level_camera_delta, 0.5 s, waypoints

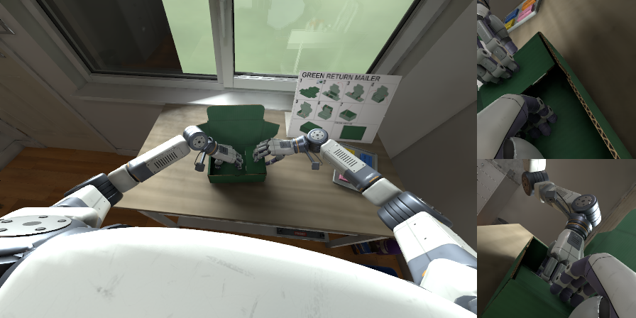R 99 571 363, -55 84 -2, -84 -55 -2, 47, tips 15 15 125, 21 77 126, 4 77 125, -13 77 122, -27 79 110. L -47 620 360, -2 100 4, -100 -2 -4, 70, tips 14 -7 125, 20 -98 124, 5 -86 124, -12 -91 121, -27 -92 108. Base. Head 10 57. Camera 1377, 0 84 55, 100 0 0

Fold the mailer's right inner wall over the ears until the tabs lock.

R499519502502500450485t500510499i500495499m500496500r500494499l500492500 L494515500499500504501t501503500i500508501m499496501r500500501l500500500 B500500500 E501499
